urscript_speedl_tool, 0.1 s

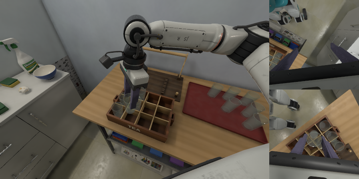R -19 344 275, -9 100 -3, -38 -1 92, 54. L -394 199 77, 0 100 0, -96 0 -30, 128. Base. Head -17 46. Camera 521, 0 72 70, 100 0 0

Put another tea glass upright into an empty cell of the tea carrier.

speedl(in_tool([-0.022, -0.010, 0.175, 0.00, 0.00, 0.00]), a=5) # right
rq_move(157) # right
speedl(in_tool([0.000, 0.000, 0.000, 0.00, 0.00, 0.00]), a=5) # left
rq_move(0) # left
set_base([0.000, 0.000, 0.00])
set_head([0.00, 0.00])
